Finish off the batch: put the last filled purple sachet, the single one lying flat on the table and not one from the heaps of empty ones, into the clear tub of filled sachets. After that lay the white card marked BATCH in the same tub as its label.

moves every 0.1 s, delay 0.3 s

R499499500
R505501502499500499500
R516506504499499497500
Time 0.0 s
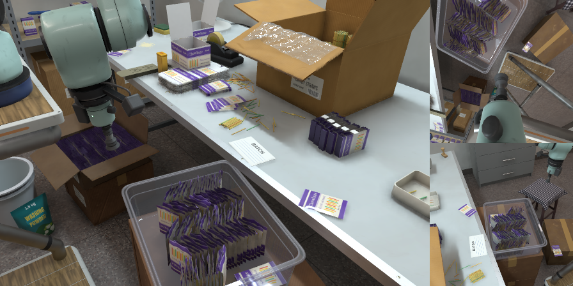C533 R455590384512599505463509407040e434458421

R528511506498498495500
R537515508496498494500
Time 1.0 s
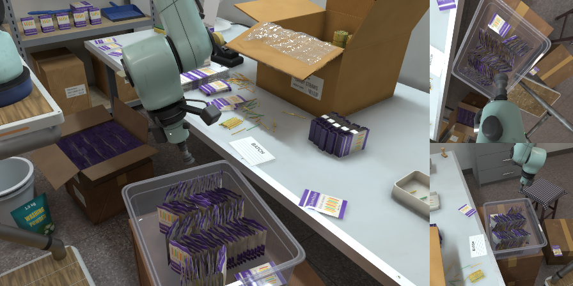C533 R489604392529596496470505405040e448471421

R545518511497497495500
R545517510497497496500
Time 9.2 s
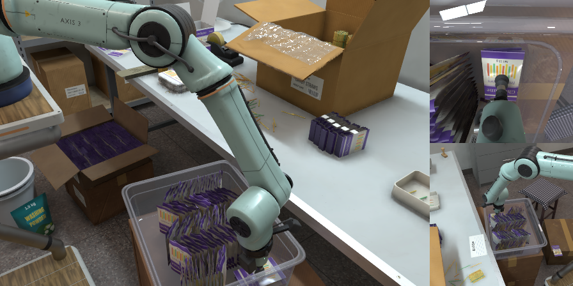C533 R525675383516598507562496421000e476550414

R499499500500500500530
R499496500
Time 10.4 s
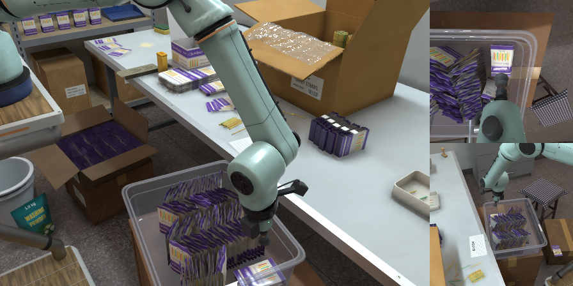C533 R525646383516598507562495421040e475525417

R497482548497500491500
R498488550497500490500
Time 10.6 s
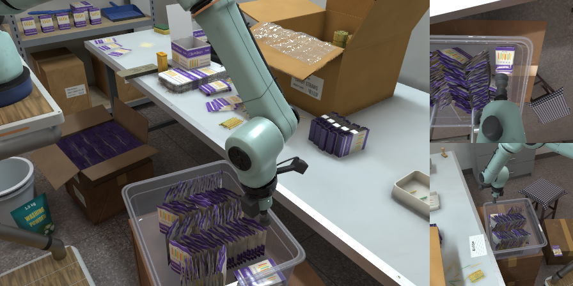C533 R525636388520598506561492421040e474515420

R498492551498501491500
R497494551498501493500
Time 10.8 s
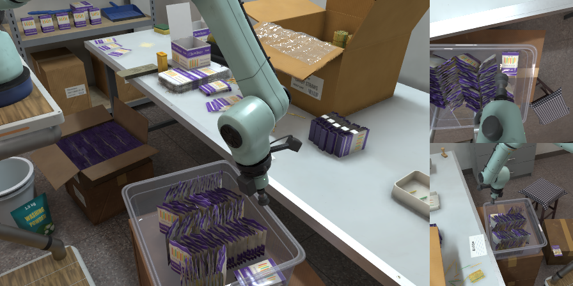C533 R525631398526596504560487421040e472507425

R498497552499500495500
R498499552500500497500
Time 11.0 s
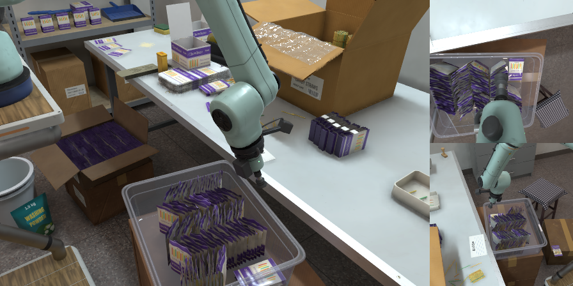C533 R525629409533594502558481421040e470502430

R498501552
R497504551501500500500
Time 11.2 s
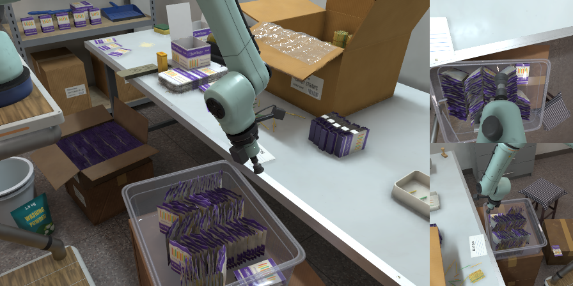C533 R524628420538593500557477421040e469499435

R497506550502499502500
R498507549502499504500
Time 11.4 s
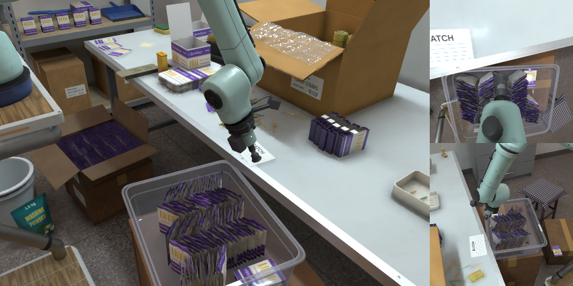C533 R524629432539592500557476421040e469498442

R498507544502500504500
R498506535502500504500
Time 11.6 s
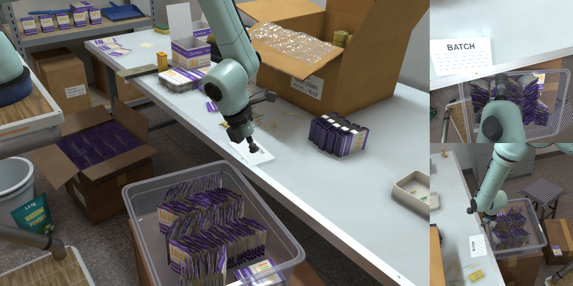C533 R524630442539592501557477421040e468499452

R499504520502499503500
R499501510
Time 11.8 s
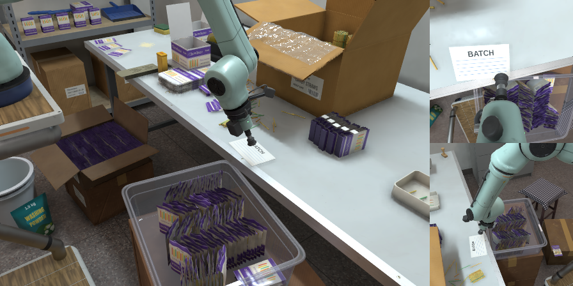C533 R524632453535593503558480421040e467502463

Re500500499
R499499501
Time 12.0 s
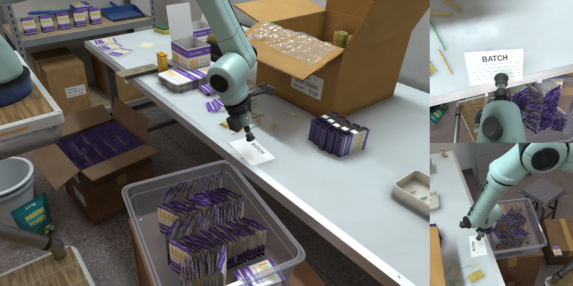C533 R523633460533594504559483421040e465505472

hold
R499499500
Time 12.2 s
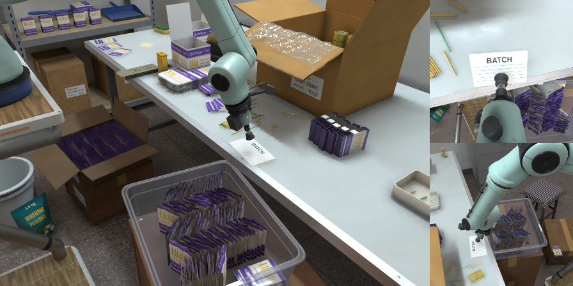C533 R523634461532595505560484421040e465506474

hold
hold
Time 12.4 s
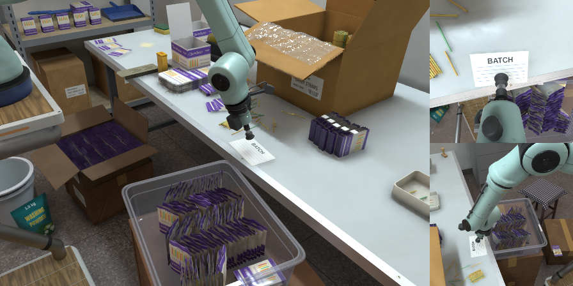C533 R523634462532595505559484421040e465506473

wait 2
R500505500499500503460
R502511500499500507500
R503517500499500509500
R502520499499500509500
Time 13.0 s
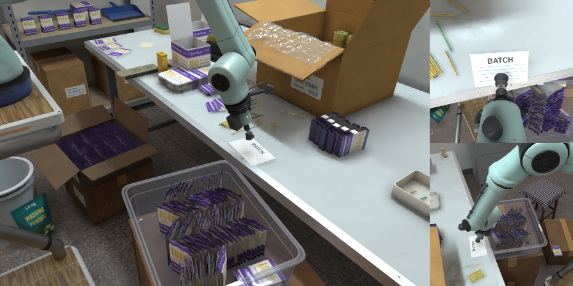C533 R523634461532595505559484421040e465506473

R501518500499500506500
R500512500
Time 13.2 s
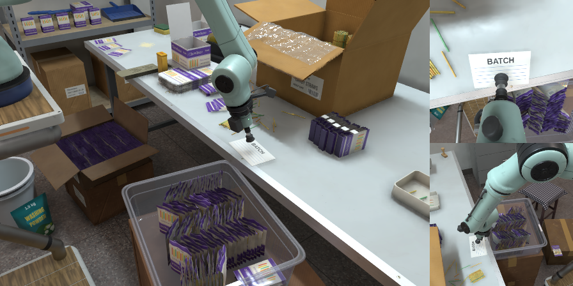C533 R524637462527596504560486421040e465510477

R499506500
hold
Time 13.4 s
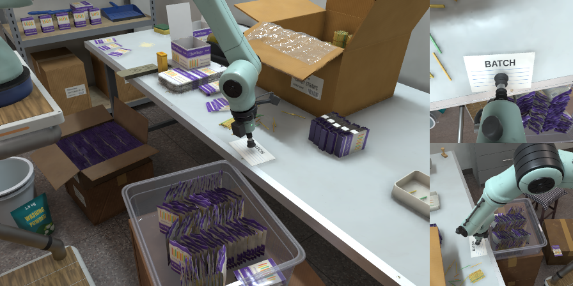C533 R525641461520598504561490421000e466517480

hold
hold
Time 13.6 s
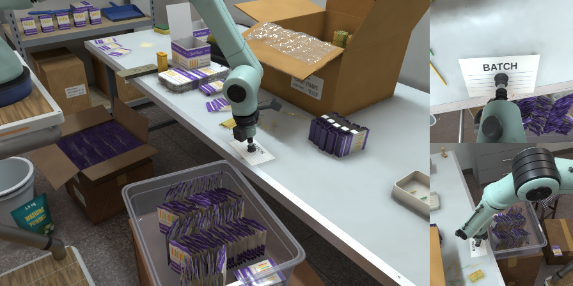C533 R525644461518598503561491422000e466520481

R499488499500501498500
R498477497500501496500
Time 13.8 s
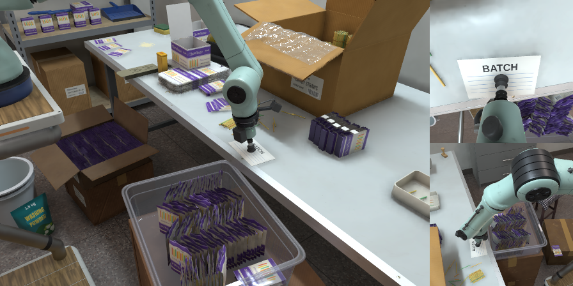C533 R525645461518598503561491422000e466521481

R494470488501501493500
R488469477500501492500
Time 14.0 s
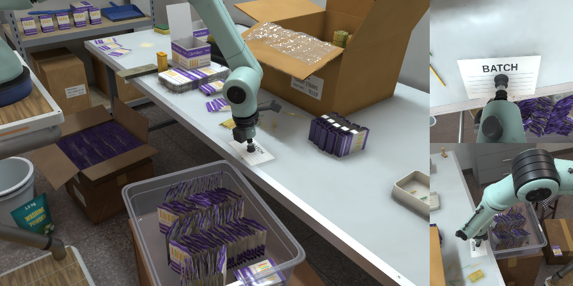C533 R525645461518598503561491421000e466521481

R482479467500502492500
R478494460499502493500
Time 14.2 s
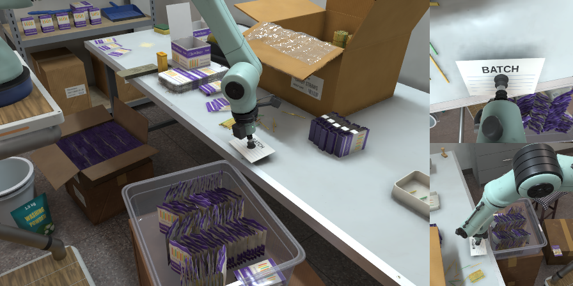C533 R525640461521598503560489421000e465516481

R477503457499502496500
R477506458499502499500
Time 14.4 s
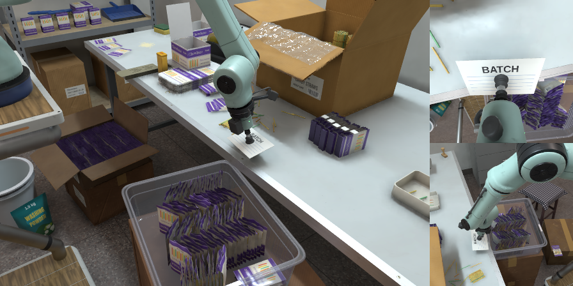C533 R522634456527596503559486420000e465507475

R477510458499503502500
R477512458498503504500
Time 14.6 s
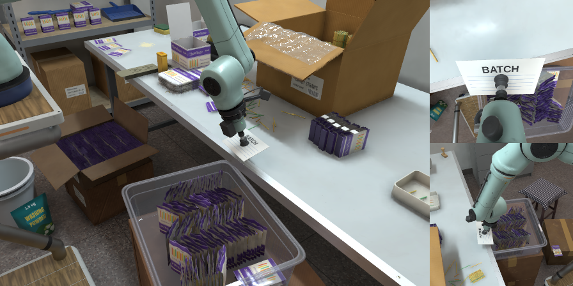C533 R518632447533594502557482420000e467501461

R478514459498502506500
R478514461499502507500
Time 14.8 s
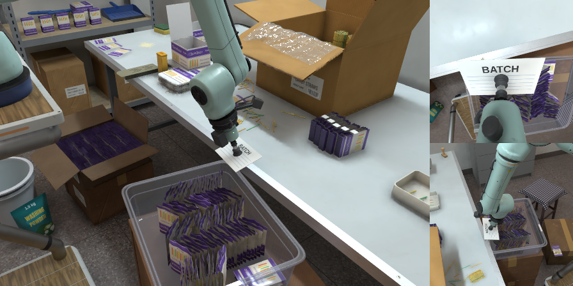C533 R513634438534594500555481419000e469499447

R481512466499502506500
R485510473499502505500
